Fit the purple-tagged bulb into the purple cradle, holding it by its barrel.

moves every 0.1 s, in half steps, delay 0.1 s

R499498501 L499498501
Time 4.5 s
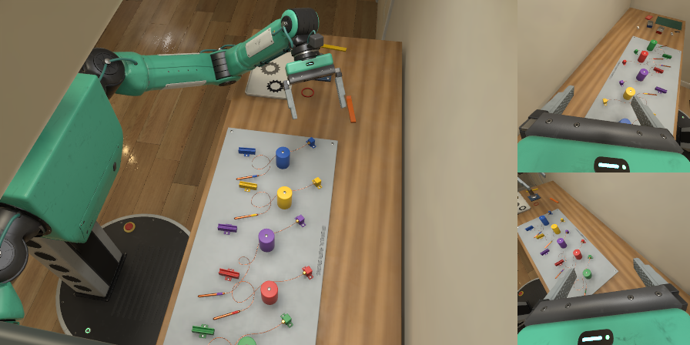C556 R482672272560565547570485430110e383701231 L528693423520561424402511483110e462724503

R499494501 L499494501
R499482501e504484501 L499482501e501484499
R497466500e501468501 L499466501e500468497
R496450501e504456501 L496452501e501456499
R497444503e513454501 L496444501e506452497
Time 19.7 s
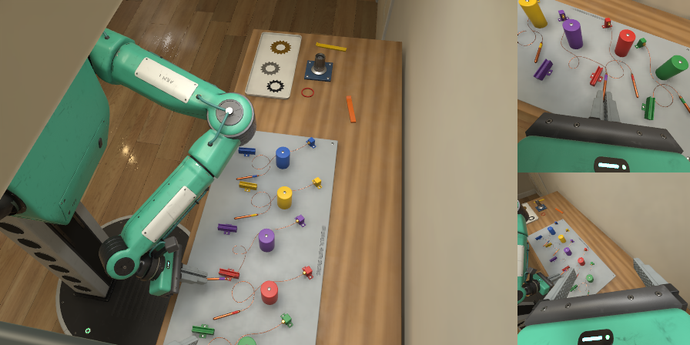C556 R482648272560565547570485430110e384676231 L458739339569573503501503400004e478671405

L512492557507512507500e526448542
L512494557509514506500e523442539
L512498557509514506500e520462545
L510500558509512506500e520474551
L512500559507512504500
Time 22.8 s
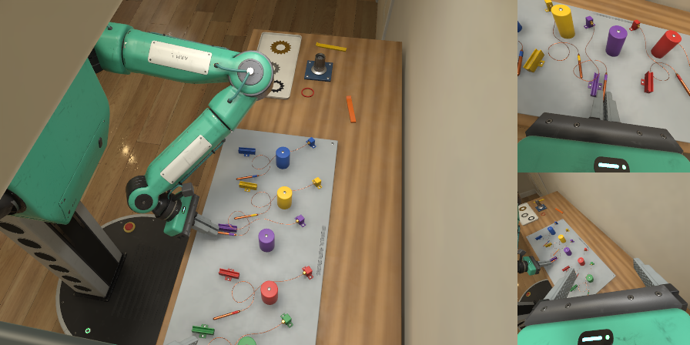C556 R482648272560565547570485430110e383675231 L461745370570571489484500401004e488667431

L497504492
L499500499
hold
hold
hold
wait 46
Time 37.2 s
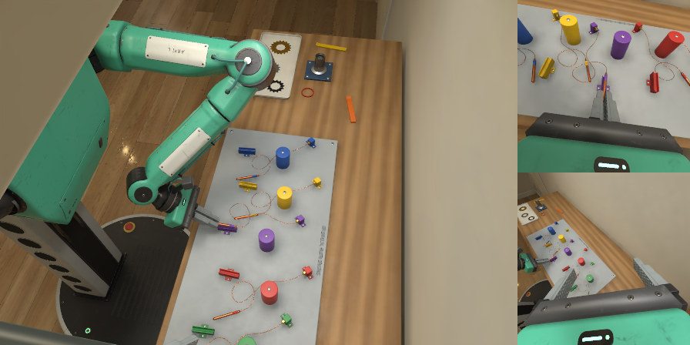C556 R482647272560565547570485430110e383676231 L462742376571570490482504402004e488658429

hold
hold
hold
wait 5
L499504501
L500508503
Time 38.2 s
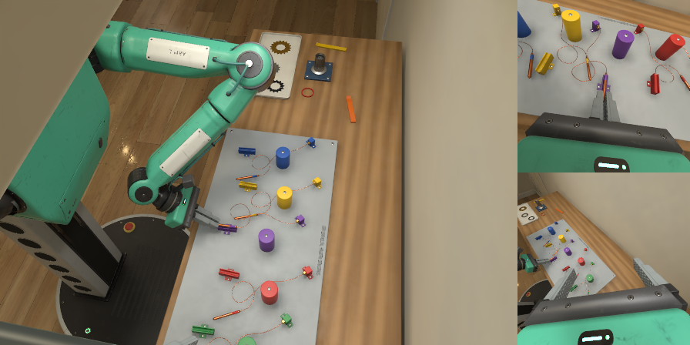C556 R482648272560565547570485430110e383676231 L462743376571569488484500401004e488660431

L499508504
L497504503
L499502501
hold
hold
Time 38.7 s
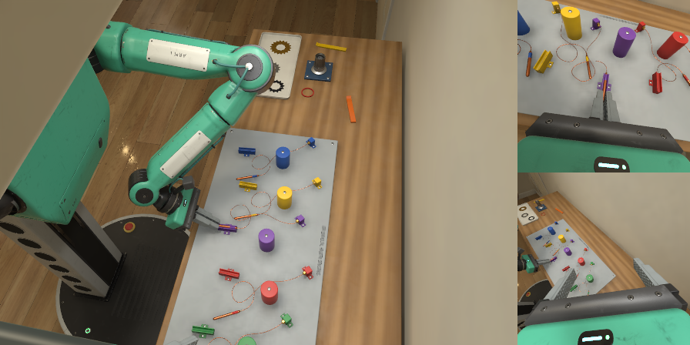C556 R482647272560565547570485430110e383676231 L462745376571569488484500401004e488662430

hold
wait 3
L499500501500500500514
hold
hold
hold
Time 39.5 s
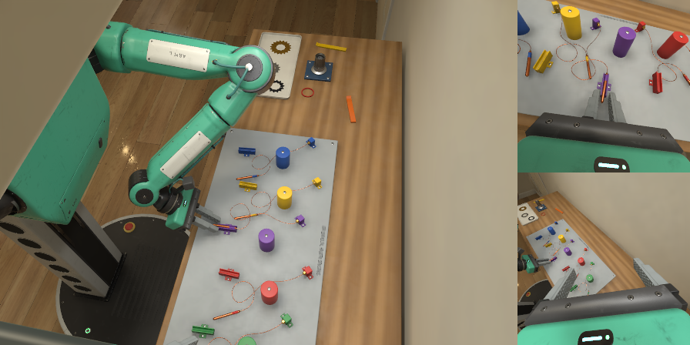C556 R482648272560565547570485430110e383676231 L462745376571569489484500401018e488662430

hold
hold
L492486503
L483470506500500500503
L475450506e501476496
L468432507499500499509e501468493
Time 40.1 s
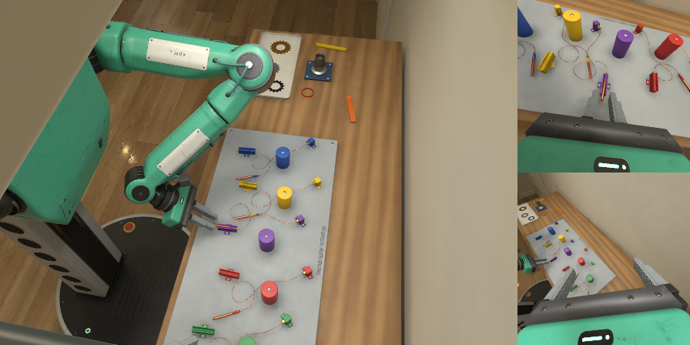C556 R482648272560565547570485430110e383676231 L460741376571569489484500401021e488661430

L468422507e500462492
L472424506e497440483
L477434506500500500500e491426477
L484448504e489424477
L492470503e493456490
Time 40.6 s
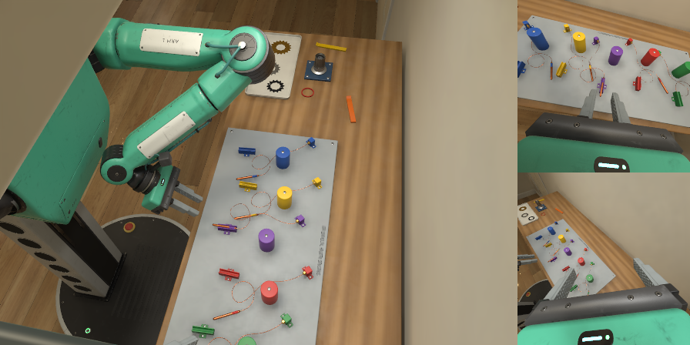C556 R482648272560565547570485430110e383675231 L453722377571569488483500401029e487648426

Le497482497
hold
hold
hold
hold
hold
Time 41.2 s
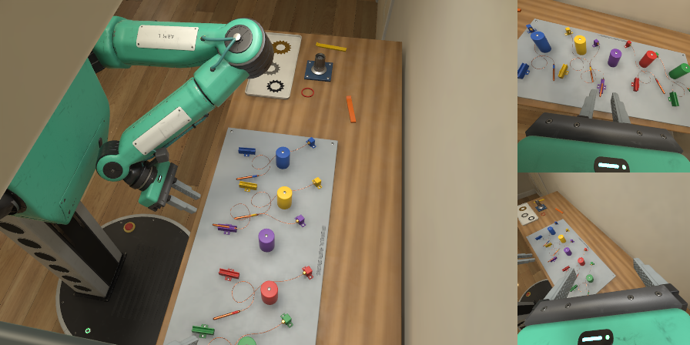C556 R482648272560565547570485430110e383676231 L452720377571569488484500401029e486642424

L497500500
hold
hold
hold
hold
hold
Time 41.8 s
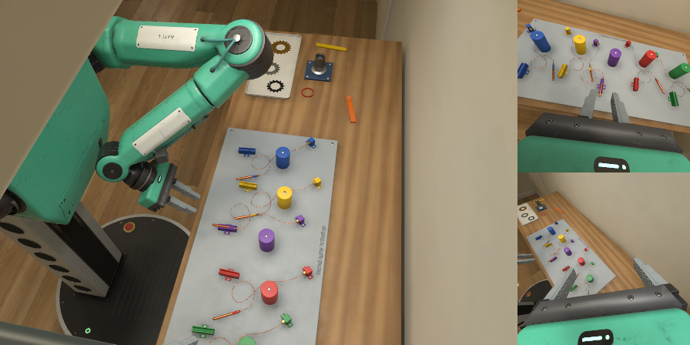C556 R482648272560565547570485430110e383676231 L452720377571569488484500401029e486642424

hold
hold
hold
hold
hold
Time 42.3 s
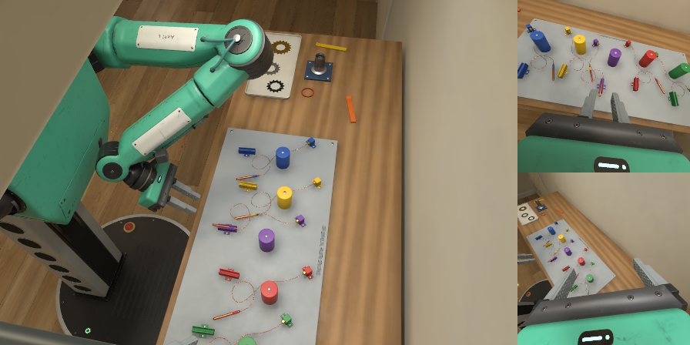C556 R482648272560565547570485430110e383676231 L452720377571569488484500401029e486642424

done
